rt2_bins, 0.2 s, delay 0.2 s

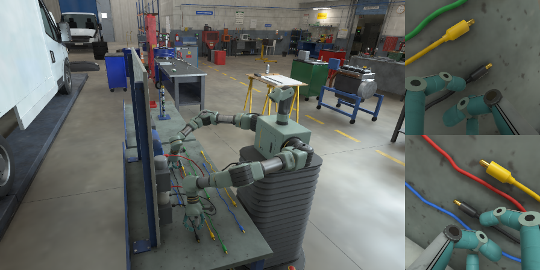R 572 -412 31, 7 -26 -96, 2 97 -26, 29, tips 0 28 103, 17 10 132, -17 10 132. L 572 201 31, 0 36 -93, 0 93 36, 29, tips 0 -29 103, 16 -10 132, -16 -9 133. Base. Camera 821 1081 973, -27 -87 -42, -96 29 1

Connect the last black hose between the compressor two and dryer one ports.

0 128 128 126 128 128 128 204 128 128 128 128 128 128 128 128 128 128 128 126 128 128 128 204 128 128 128 128 128 128 128 128 128 128 128 128
